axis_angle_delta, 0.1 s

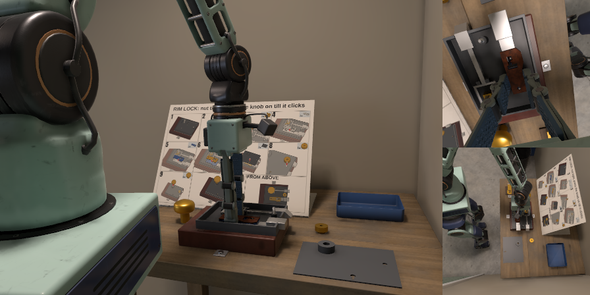R 371 -161 68, 0 0 -100, -98 21 0, 25. Base. Camera -299 -247 304, 97 15 -16, 15 -99 -5

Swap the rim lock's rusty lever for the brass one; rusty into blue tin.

position: 0.0 0.0 0.3; gripper: 1.7
base: 0.0 0.0 0.0
